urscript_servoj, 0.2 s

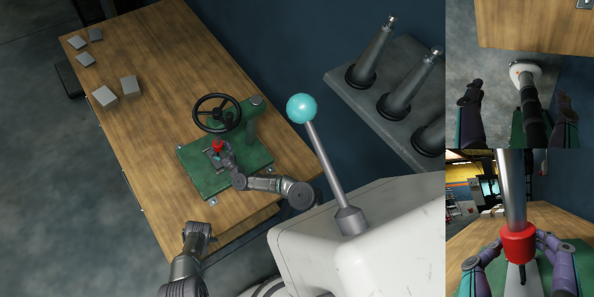R joints 91 15 52 59 -7 45 42, 597 -131 132, 100 -1 -7, -1 -100 0, 33, tips 0 -23 95, 8 21 96, -8 21 97. L joints 147 5 25 111 -26 -44 129, 310 98 133, 0 0 -100, 0 -100 0, 83, tips 0 50 96, 8 -49 97, -8 -49 97. Torso joints 380. Camera 100 157 1110, 42 -26 -87, -52 -86 1
servoj([1.5890, 0.2648, 0.9042, 1.0342, -0.1229, 0.7866, 0.7337]) # right
rq_move(155) # right
set_thumb([0.000, -0.023, 0.095]) # right
set_index([0.008, 0.021, 0.096]) # right
set_middle([-0.008, 0.021, 0.097]) # right
servoj([2.5635, 0.0914, 0.4411, 1.9291, -0.4547, -0.7602, 2.2448]) # left
rq_move(0) # left
set_thumb([0.000, 0.050, 0.096]) # left
set_index([0.008, -0.049, 0.097]) # left
set_middle([-0.008, -0.049, 0.097]) # left
set_torso([0.380])

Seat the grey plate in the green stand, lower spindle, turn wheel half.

servoj([1.5635, 0.2567, 0.9021, 1.0122, -0.1451, 0.7852, 0.7545]) # right
rq_move(201) # right
set_thumb([0.000, 0.015, 0.070]) # right
set_index([0.008, -0.013, 0.078]) # right
set_middle([-0.008, -0.014, 0.078]) # right
servoj([2.5631, 0.0913, 0.4413, 1.9281, -0.4545, -0.7610, 2.2446]) # left
